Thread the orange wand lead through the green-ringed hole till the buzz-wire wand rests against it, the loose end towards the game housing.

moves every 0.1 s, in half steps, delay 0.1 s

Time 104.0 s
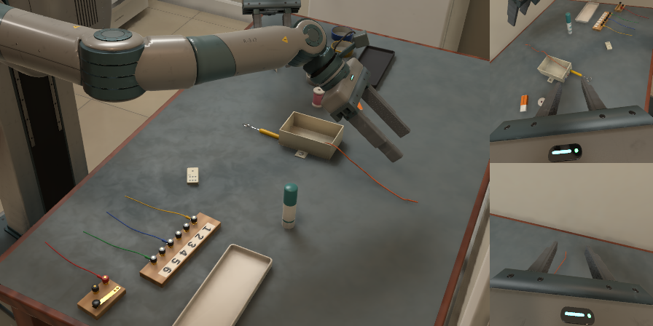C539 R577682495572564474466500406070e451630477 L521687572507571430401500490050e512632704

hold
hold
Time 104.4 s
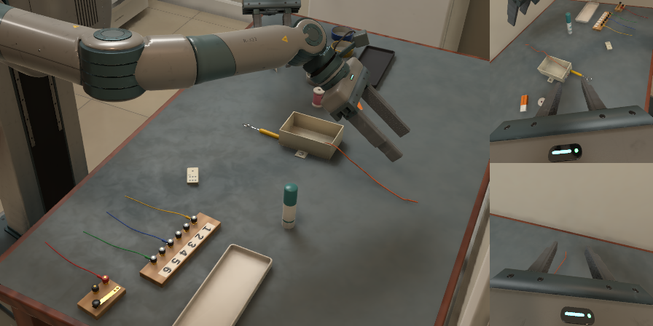C539 R577682495572564474466500406070e451630477 L521687572507571430401500490050e512632704

hold
hold
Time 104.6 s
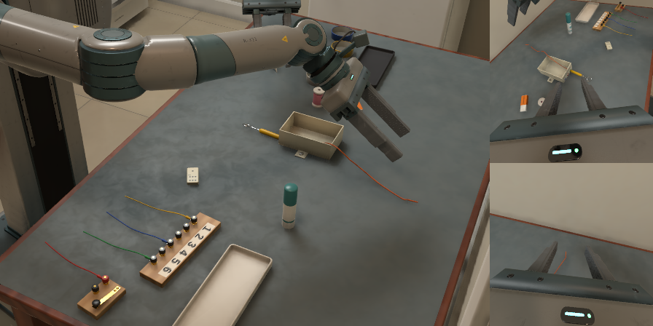C539 R577682495572564474466500406070e451630477 L521687572507571430401500490050e512632704

hold
hold
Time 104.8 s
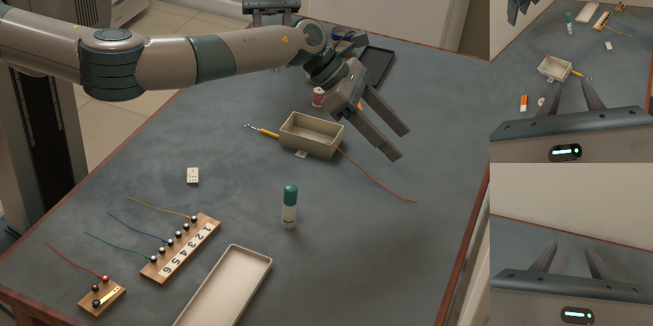C539 R577682495572564474466500406070e451630477 L521687572507571430401500490050e512632704

done
